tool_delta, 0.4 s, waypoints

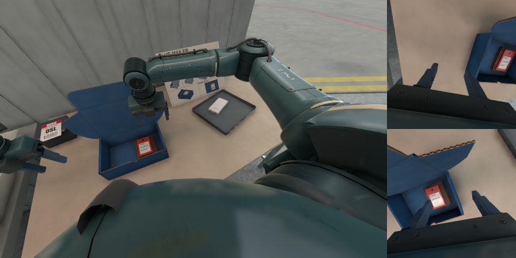R -155 367 359, -6 98 20, 96 0 27, 90. L -465 397 183, 15 97 16, 90 -20 39, 60. Base. Head -28 50. Camera 535, 0 77 64, 100 0 0

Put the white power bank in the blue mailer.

R525600495494500524500 L500500499500500500500 B500500500 E500500
